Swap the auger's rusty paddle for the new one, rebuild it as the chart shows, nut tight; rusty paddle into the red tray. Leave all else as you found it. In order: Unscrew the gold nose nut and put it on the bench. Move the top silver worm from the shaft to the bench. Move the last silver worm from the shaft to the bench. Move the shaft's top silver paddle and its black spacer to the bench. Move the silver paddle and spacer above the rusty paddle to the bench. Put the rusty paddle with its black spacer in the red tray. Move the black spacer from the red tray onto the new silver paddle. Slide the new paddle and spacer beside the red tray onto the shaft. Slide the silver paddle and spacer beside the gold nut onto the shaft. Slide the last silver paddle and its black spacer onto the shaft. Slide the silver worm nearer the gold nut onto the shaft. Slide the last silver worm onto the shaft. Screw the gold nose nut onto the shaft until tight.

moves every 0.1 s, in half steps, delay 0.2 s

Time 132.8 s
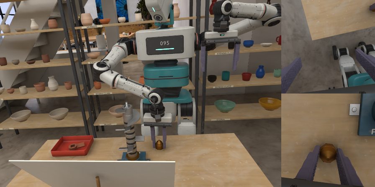C521 R512645443500600500402500519038e449552473 L588560466500600500401500513128e657504492

R499444498
R496422498500498500500
R491408493500494500500
R489402490501492502500
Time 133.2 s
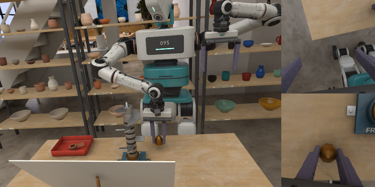C521 R512636443500600500402500519038e447548473 L588560466500600500401500513128e657504492

R486400488503488501500
R484400484502486499500e481442504
R480402482500484500500
R480402482500484500500
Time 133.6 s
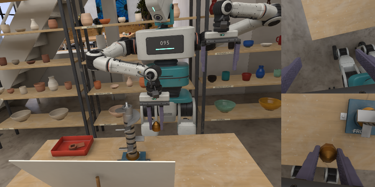C521 R509612440501600500401500510038e442534473 L588560466500600500401500513128e657504492

R479404480500482500500
R475404478500482500500
R470406478501480502500
R464408475501480502500e493454511
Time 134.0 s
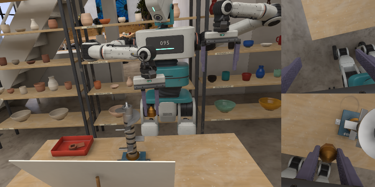C521 R504591435501600500400501497038e440524475 L588560466500600500401500513128e657504492

R456414470500478500500
R450422467500474500500
R441438463498472501500
R436454459498472501500
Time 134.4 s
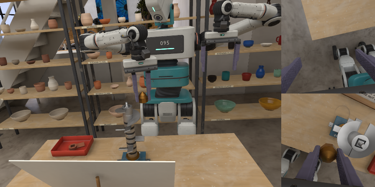C521 R496574430500600500402501482038e438517477 L588560466500600500401500513128e657504492

R443476464500474500500
R458498474500480500500
R475514485498488501500
R489520493498494501500
